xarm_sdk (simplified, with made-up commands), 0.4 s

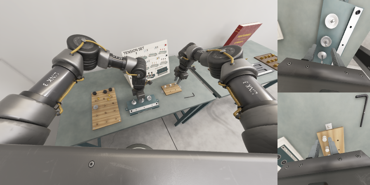R 677 -308 57, 0 0 -100, -94 -33 0, 29. L 490 11 59, 1 0 -100, -94 -33 -1, 50. Base. Camera 124 1 644, 59 2 -81, 3 -100 0
right.set_servo_cartesian([676.9, -308.2, 56.5, -180.0, 0.1, -70.5])
right.set_gripper_position(224)
left.set_servo_cartesian([489.7, 11.0, 59.0, -179.7, -0.4, -70.8])
left.set_gripper_position(385)
base.move(0.0, 0.0, 0.0)

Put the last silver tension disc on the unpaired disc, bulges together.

right.set_servo_cartesian([676.7, -307.6, 56.9, -180.0, 0.0, -70.5])
left.set_servo_cartesian([472.9, 108.6, 63.2, -180.1, -0.2, -70.8])
